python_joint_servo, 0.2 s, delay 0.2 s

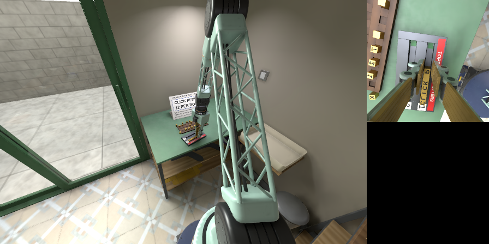R joints 24 46 115 0 19 -122, 660 -285 45, 0 0 -100, -99 -13 0, 19. Torso joints 144. Base. Camera 55 171 804, 68 -35 -64, -46 -89 0
arm.servo_j([0.425, 0.797, 2.016, -0.001, 0.325, -2.127])
arm.gripper.move(0.019)
torso.move(0.144)
base.move(0.000, 0.000, 0.000)

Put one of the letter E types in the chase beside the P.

arm.servo_j([0.425, 0.787, 2.014, 0.002, 0.338, -2.130])
